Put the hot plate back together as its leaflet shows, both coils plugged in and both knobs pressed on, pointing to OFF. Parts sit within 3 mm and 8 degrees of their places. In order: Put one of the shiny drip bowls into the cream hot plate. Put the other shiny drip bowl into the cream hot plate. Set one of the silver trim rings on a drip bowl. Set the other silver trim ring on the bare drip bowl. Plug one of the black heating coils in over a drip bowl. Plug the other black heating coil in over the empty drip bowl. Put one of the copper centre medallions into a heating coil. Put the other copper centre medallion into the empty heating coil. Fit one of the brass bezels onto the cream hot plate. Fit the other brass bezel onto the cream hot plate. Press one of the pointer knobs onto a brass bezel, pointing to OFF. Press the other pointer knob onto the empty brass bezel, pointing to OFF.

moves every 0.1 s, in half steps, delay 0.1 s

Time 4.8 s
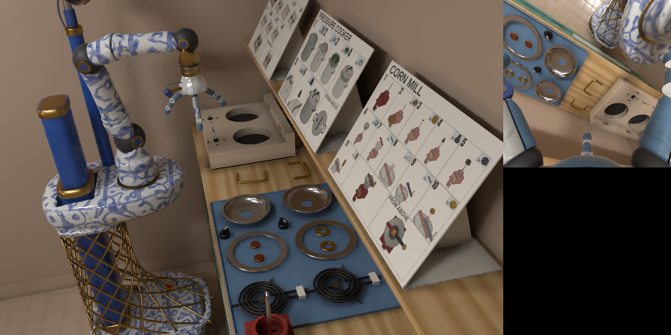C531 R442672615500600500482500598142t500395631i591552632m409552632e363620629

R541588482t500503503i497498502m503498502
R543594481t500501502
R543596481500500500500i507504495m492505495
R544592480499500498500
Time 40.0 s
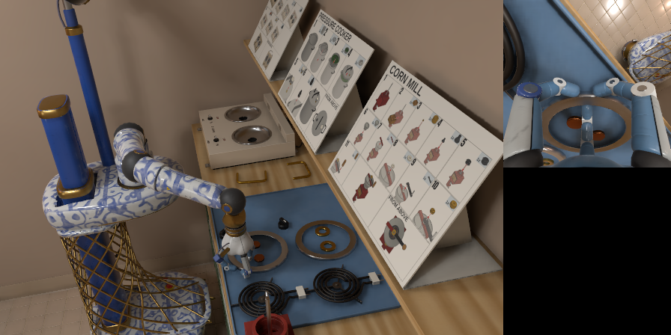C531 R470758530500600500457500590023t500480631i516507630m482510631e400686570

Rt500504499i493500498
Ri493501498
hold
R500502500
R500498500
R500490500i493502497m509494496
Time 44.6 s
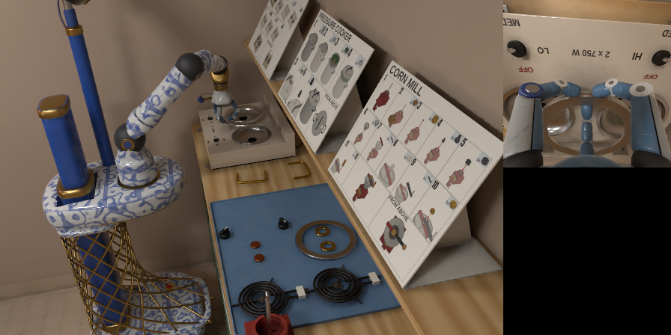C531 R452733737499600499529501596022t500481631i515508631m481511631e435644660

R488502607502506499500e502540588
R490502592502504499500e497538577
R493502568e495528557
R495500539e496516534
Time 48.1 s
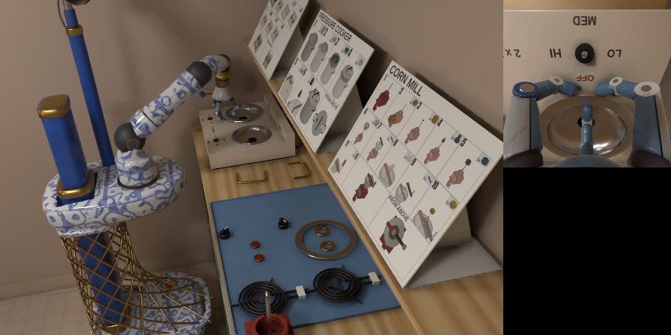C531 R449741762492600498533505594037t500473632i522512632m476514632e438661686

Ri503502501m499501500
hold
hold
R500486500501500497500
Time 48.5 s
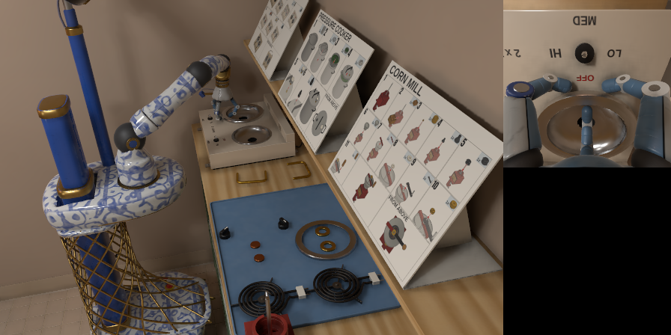C531 R449741762492600498533505594048t500467633i528516633m472516633e438661686

R500472500502500492500
R497464499504500488500
R497464499504500488500
R500476500502500492500
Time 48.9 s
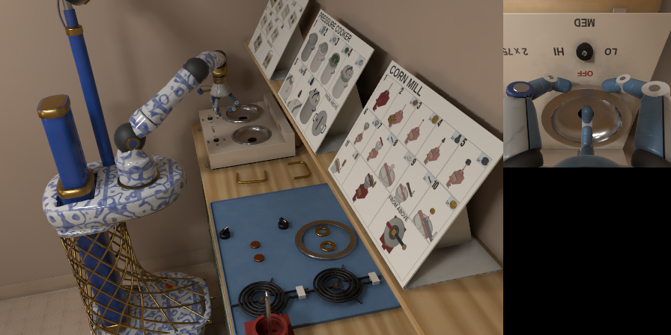C531 R449735762498600500534501594048t500467633i528516633m472516633e436657685

hold
hold
hold
B500499500
B500492500
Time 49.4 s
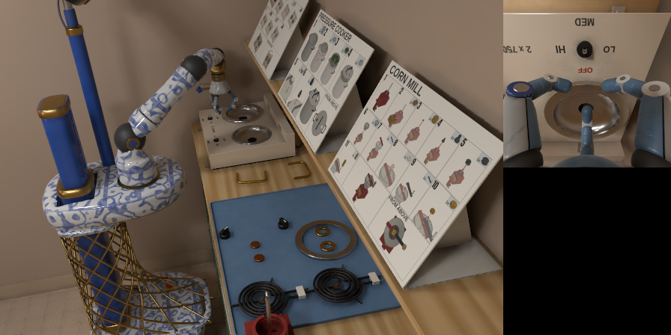C531 R449733762500600500534500594048t500467633i528516633m472516633e434654684

B500480500
B500465499
B500453499
B500446499
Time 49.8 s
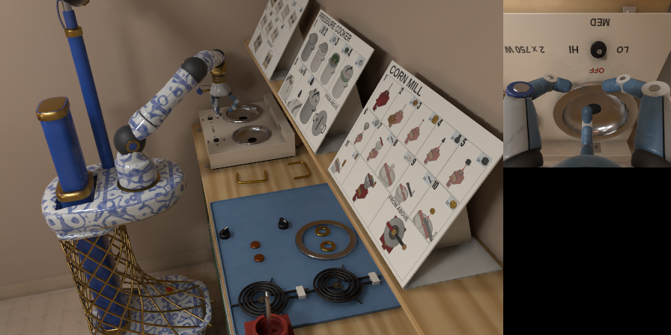C531 R450733755500600500534500594048t500467633i528516633m472516633e436654677

B500445499
B500448499
B500455499
B500467499
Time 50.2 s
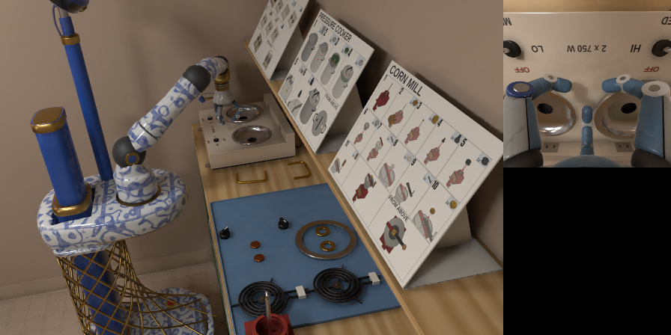C531 R455733733500600500534500594048t500467633i528516633m472516633e440654655

B500481500
hold
hold
hold
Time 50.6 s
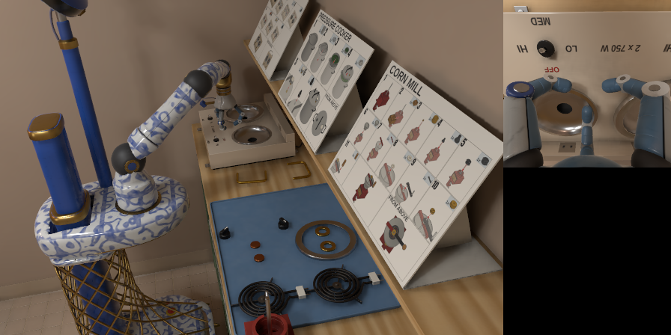C531 R457733723500600500534500594048t500467633i528516633m472516633e442654645

hold
hold
hold
R506502481t500502500i498499500m502499499
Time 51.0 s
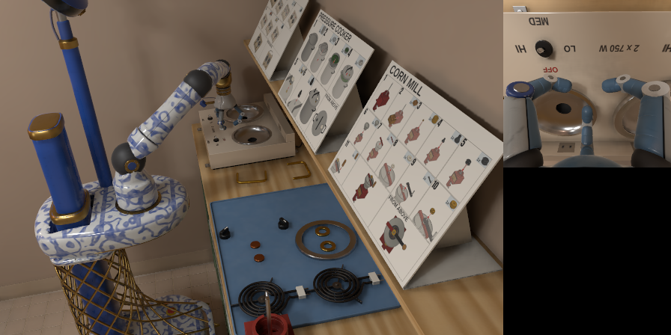C531 R457733724500600500534500594048t500467633i528516633m472516633e441654646

R514502457i497499499m503498499
R524504428t500502500i499499500m501499500
R531506411t500502499i498499499m502499499
R535506401t500505498i494497497m506497497e508474419
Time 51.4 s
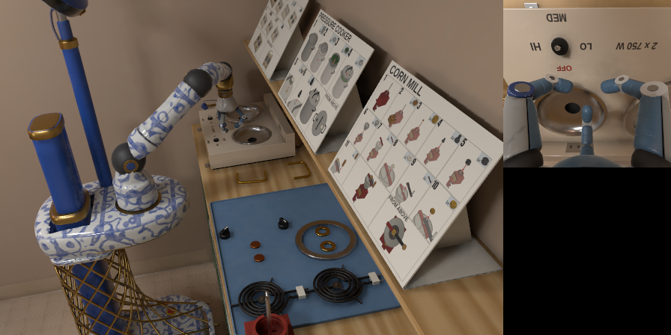C531 R459734716500600500534500594044t500469633i526515633m474515633e442651639

R535506399t500499501i499500500m501499500e506476416
R536508396t500499501i502501501m498501501e500478418
R536508396e493480422
R537508395e492484424
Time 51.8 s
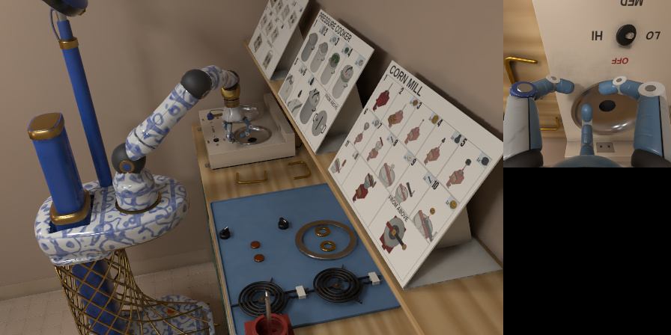C531 R466735694500600500534499594041t500470633i524514632m476514632e443645621

R537506395e489486427
R537506398e486488430
R536508396e485490432
R536508396e484494434
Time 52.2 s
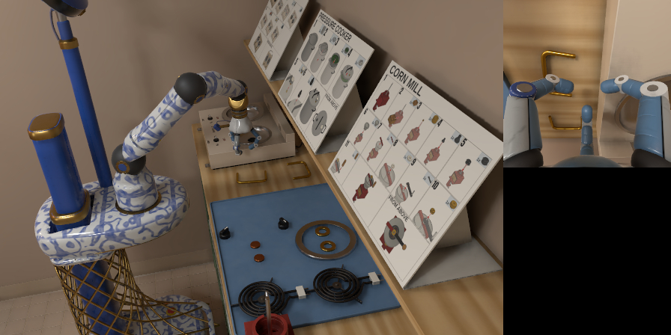C531 R474737672500600500534500594044t500470633i526515633m474515633e441642606

R536508396e483496436
R537508398e483500439
R537508398e482502442
R536508396e483504444
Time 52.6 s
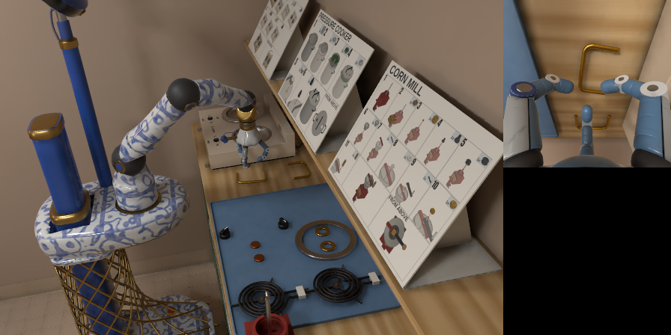C531 R481739651500600500534500594044t500470633i526515633m474515633e437641592

R536508396e483508444
R536508396
R537508398
R537508398
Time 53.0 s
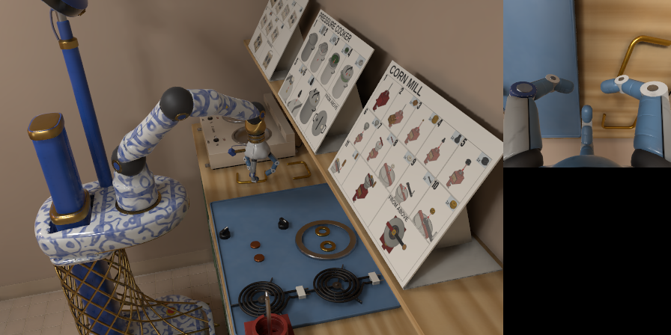C531 R488741629500600500534500594044t500470633i526515633m474515633e434643580

R536510396
R536512396e491524451
R536510396499498498500
R536510396
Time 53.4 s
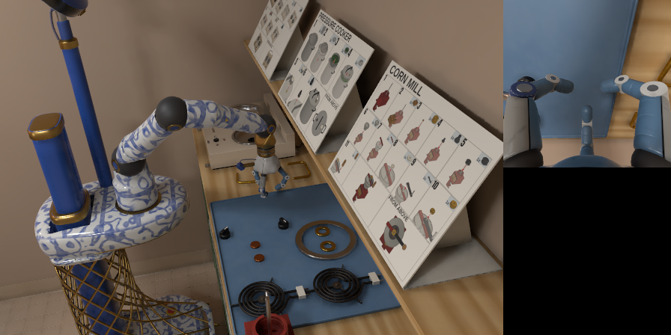C531 R496742607500600500534500594044t500470633i526515633m474515633e432647570

R536510396
R536512396
R537512398e504540466
R537514398
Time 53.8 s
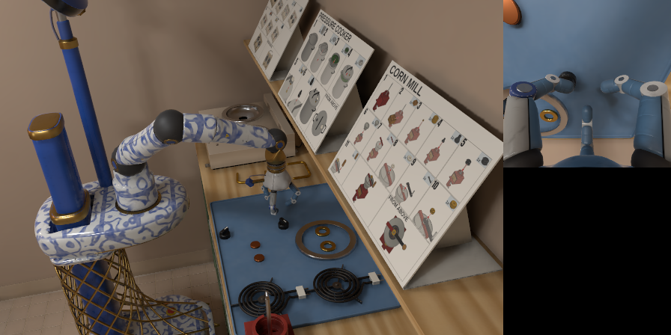C531 R503745585500600500533500594044t500470633i526515633m474515633e431653563

R537516398
R536520403
R531522411
R526520432
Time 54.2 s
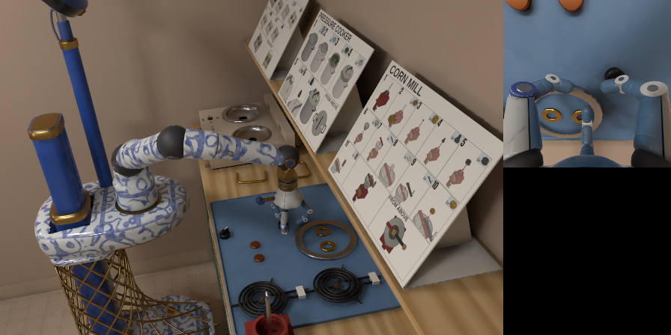C531 R510748564499600500533500594044t500470633i526515633m474515633e433662557

R519516453
R510508479499500498500
R503504493
R500500500
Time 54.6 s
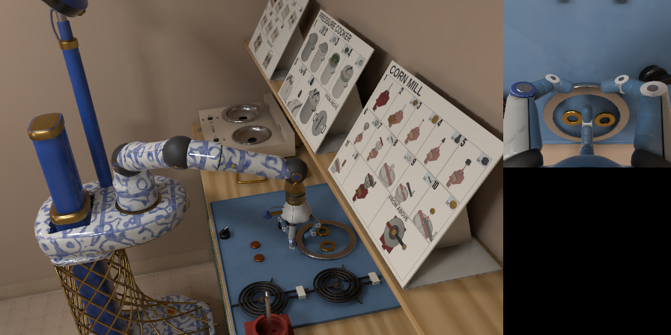C531 R514752553500600500533500594044t500470633i526515633m474515633e436669555

hold
hold
hold
R503516501
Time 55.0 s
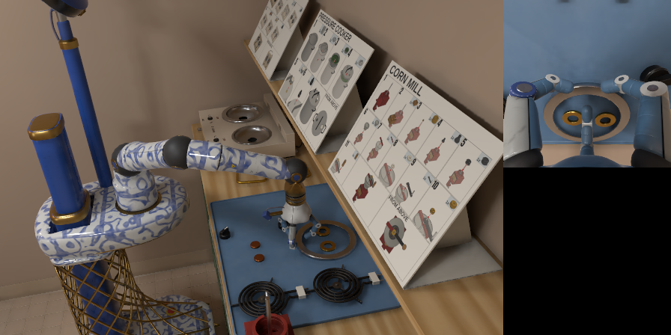C531 R514752553500600500533500594044t500470633i526515633m474515633e436668555

R506530501e507522493
R503534501
R500528500
R500518500
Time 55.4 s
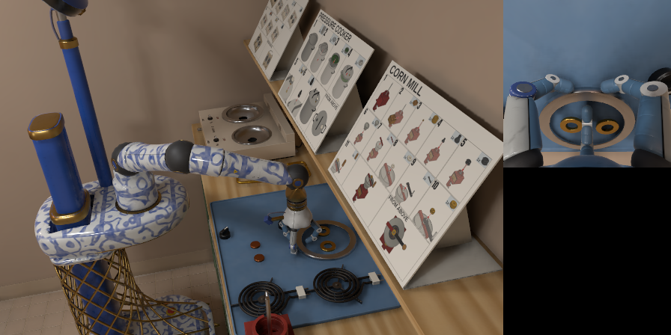C531 R515757553500600500533500594044t500470633i526515633m474515633e437672554

hold
Rt500506500i496498500m504498500
hold
hold
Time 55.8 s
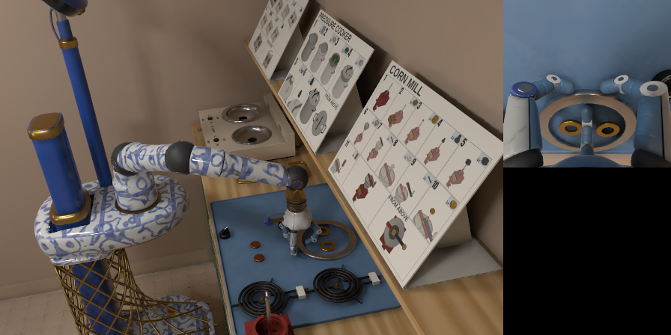C531 R515758553500600500533500594039t500473632i525514632m475514632e437672554

Rt500503501i496498501m504498501
hold
Ri497498501m503498501
Rt500502501i496498501m504498501
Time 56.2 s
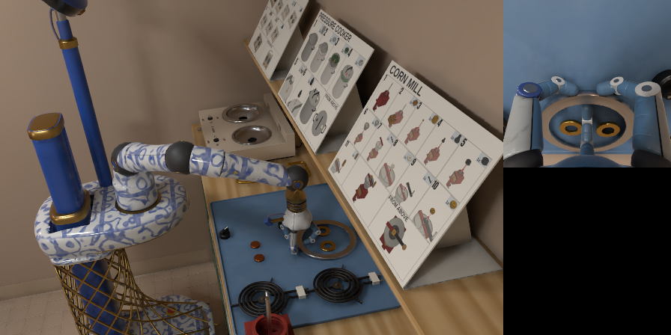C531 R515758553500600500533500594030t500477632i520512632m480512632e437672554

Rt500503501
Rt500498500i496498500m500500501
Rt500500499i497499498m503498498
Rt500503498i494497496m507496496
Rt500506497i491496495m510495495
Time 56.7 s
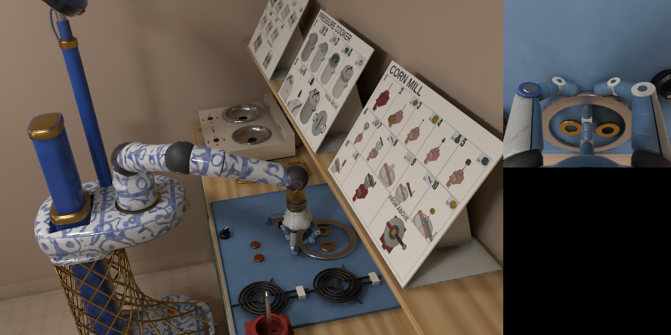C531 R515758553500600500533500594026t500478632i518509632m481510632e437672554

hold
Ri493498496
Ri493500497m509495496
hold
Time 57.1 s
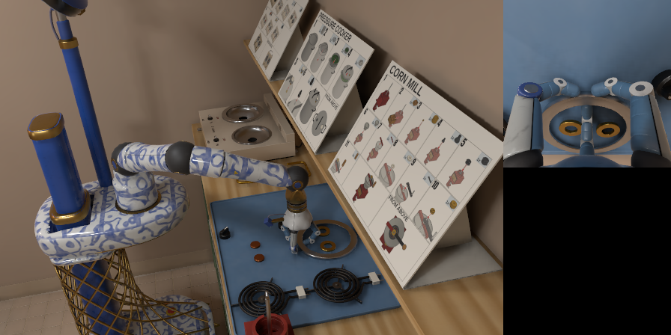C531 R515758553500600500533500594023t500480631i516506631m482510631e437672554

hold
R498500501
R498494501
R500484500
R498474501i493502497m510494494
R495466513
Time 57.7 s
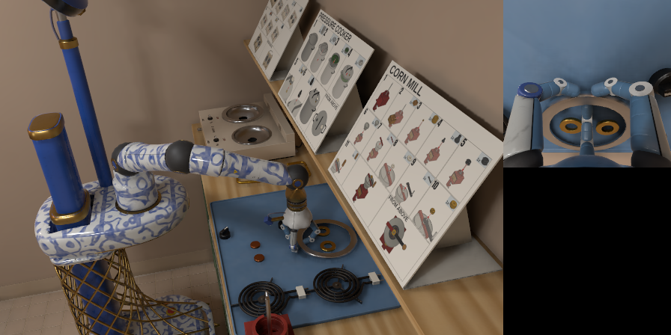C531 R515756553500600500533500594023t500480631i516506631m481511632e437672554

R490460528m510493494
R482456558m509494494
R472458584
R463466602i493502497e480448521
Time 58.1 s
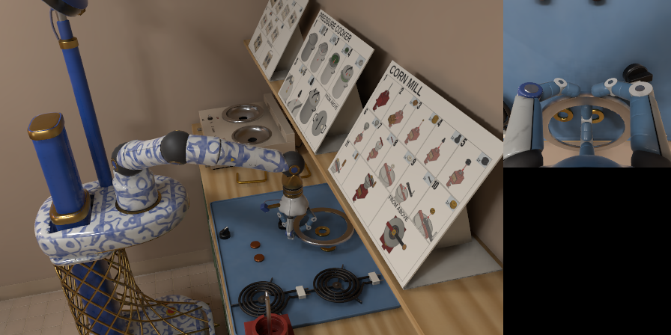C531 R512748562500600499533500594022t500480631i515507631m481510632e435665556

R459474607e483454521
R458480609e486458526
R459484610
R457488611
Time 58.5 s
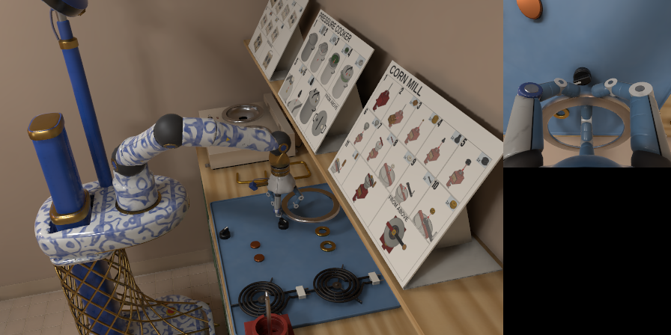C531 R503743587501600499533501594022t500480631i515507631m481510632e431652563

R457490611
R456490610e503472537
R456488610e506476537
R458488609i493503498m510494494
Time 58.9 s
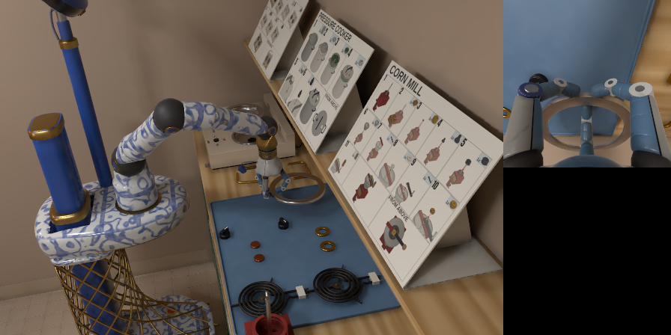C531 R495741607501600499533501594022t500481631i515507631m480510632e430647570

R458488609
R458486609
R458484609e509486549
R457484607501500502500e511490548
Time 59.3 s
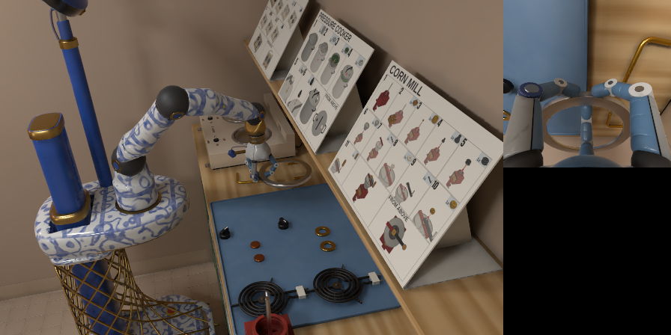C531 R487738630501600499533500594022t500481631i515507631m480510632e432641580

R458484606e512490553
R457484607e514490556
R455486608e513494559
R457488607t500502499e514498560
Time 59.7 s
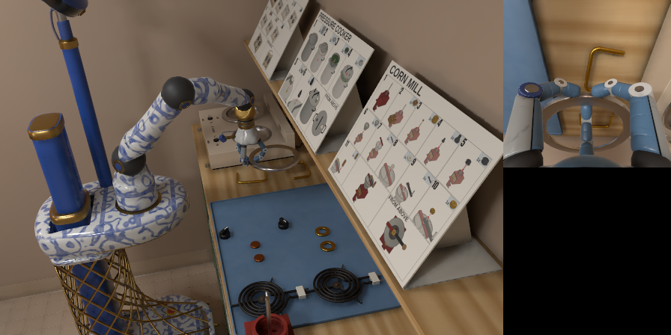C531 R478735652500600499533501594022t500481631i514508631m480510632e434639591

R458490609e515502565
R458490609e517506568
R459492610e518510573
R462496611e517516575
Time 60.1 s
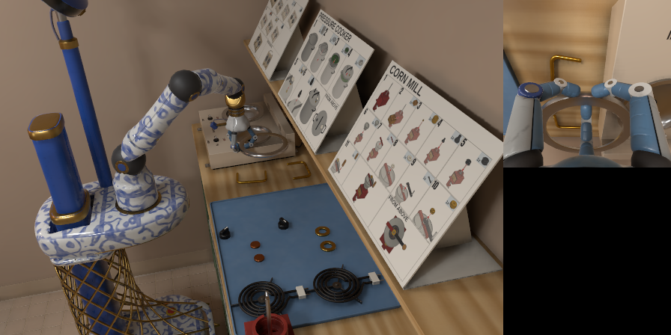C531 R469733675500600499533501594022t500481631i514507631m480510632e438639605

R463498610e517522578
R465500606i495503498
R469500601
R477502581
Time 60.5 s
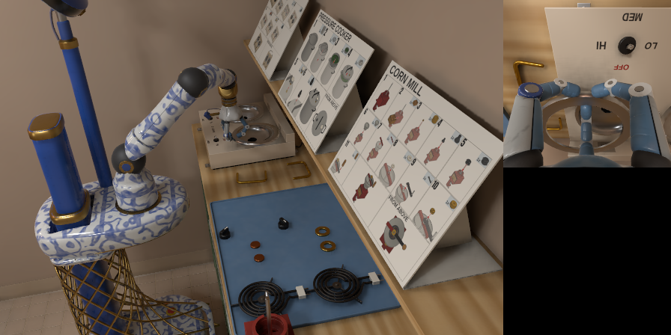C531 R462733698500600499533501594022t500481631i514507631m480510632e441644622

R485502556
R492500527m511494493
hold
hold
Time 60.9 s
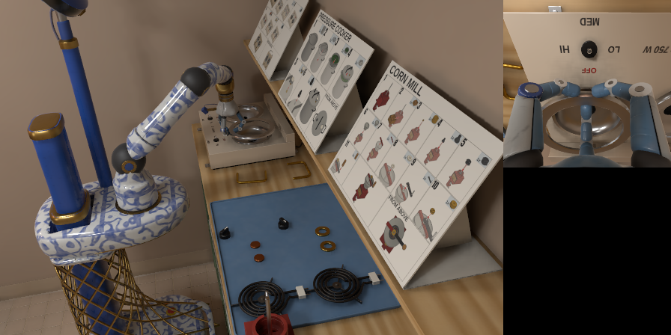C531 R459734708500600500533500594022t500480631i515508631m480510632e442647632

hold
R500508507502500503500
R500516514503500508500
R500520514
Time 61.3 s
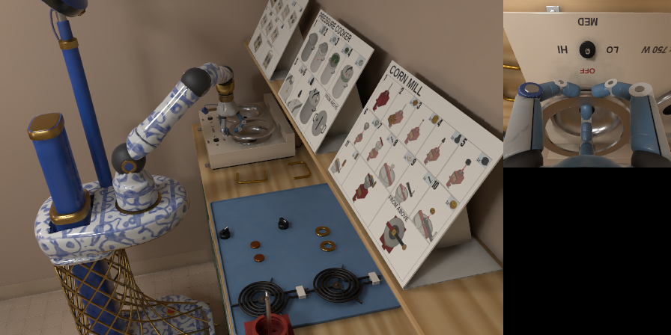C531 R459735709498600501533500594022t500480631i515508631m481510631e442648633

R498516508502500503500
R498508504
hold
hold
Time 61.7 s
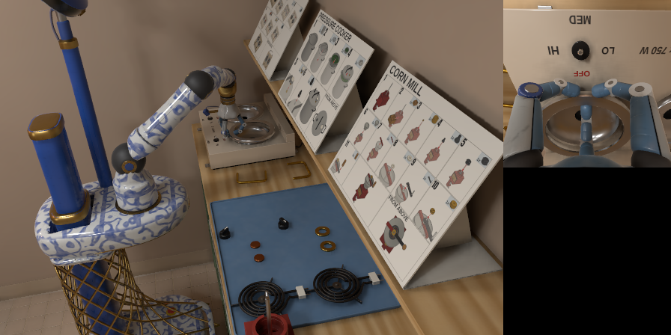C531 R459737711496600502533500594022t500480631i515508631m481510631e444651634

hold
R501504497498500501500
R501506494496500505500
R501508494496500505500
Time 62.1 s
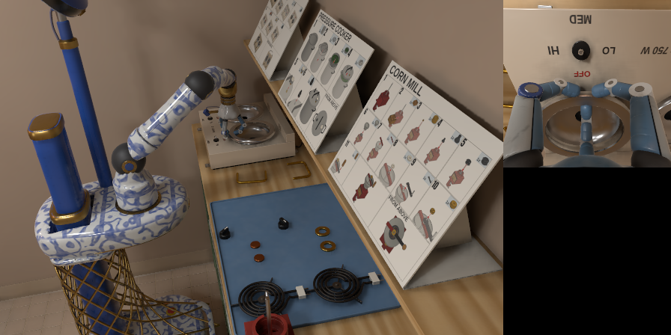C531 R459738710495600501533501594022t500480631i515508631m481510631e444651634

R498508494498500504500
R498508497498500501500
R499510498498500501500t500502499i496501498m508496496
Rt500501500i499501500m503499499
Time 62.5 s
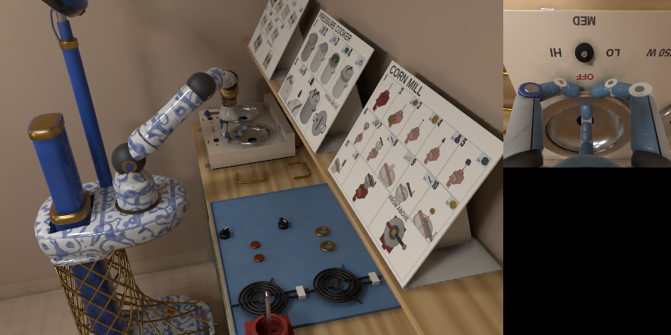C531 R459740709492600499533503594022t500480631i515508631m481510631e445653635

Rt500499500i501500500m499500500
Ri501501500m499501500
Rt500498500i502501500m498501500
Rt500497500i502502500m498501500
Rt500494500i507504500m495503500
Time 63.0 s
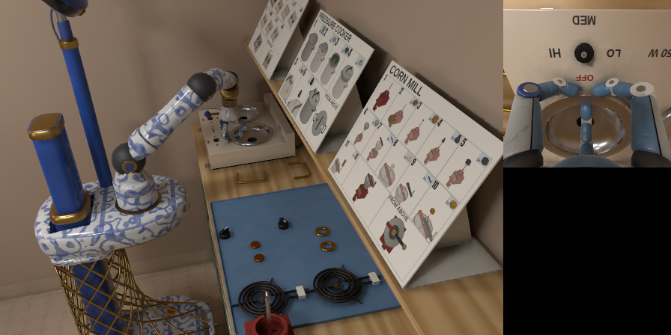C531 R459740709492600499533504594026t500479632i516508631m479511631e446653635

Rt500490501i511507501m492505504
Rm494504502
Rt500495501i506504501
Rm500501499
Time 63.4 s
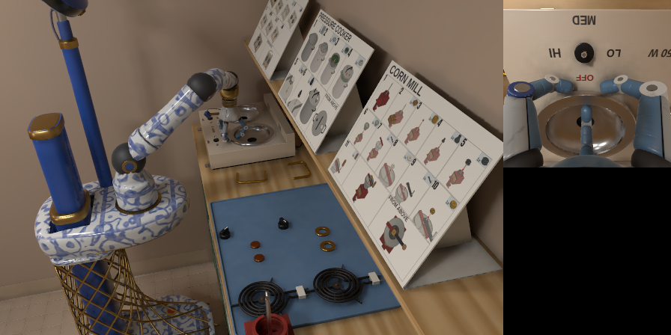C531 R459740709492600499533504594046t500469632i526515632m472515634e446653635

hold
hold
R500494500
R500486500
R500476500e500496493
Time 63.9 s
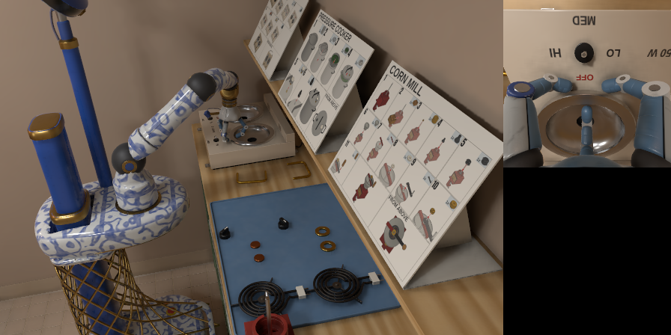C531 R459740709492600499533504594047t500468633i528516633m472516633e446653635

R501472497t500498502i503502503m497502503
R502476484t500494507i508505510m492505510
R502482467t500487513i512507513m488507513
R507486439t500483511i514508510m486508510
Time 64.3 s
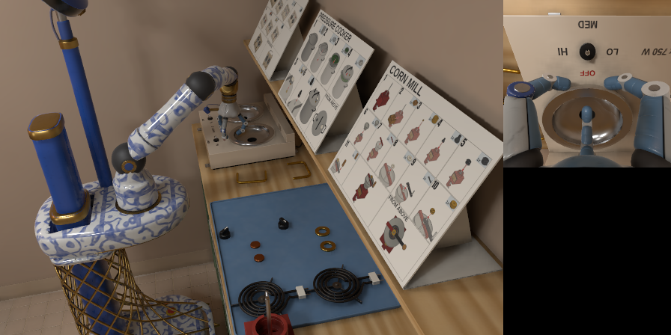C531 R459735707492600499533504594059t500464638i533519639m467519640e445651633

R512490414500498500500t500484505i514508504m486508504
R515492398500494500500t500485501i514509501m486508501
R515494393500492500500t500482500i515509500m485509500e484470412
R515494391499492498500t500480500i516509500m484509500e479474413
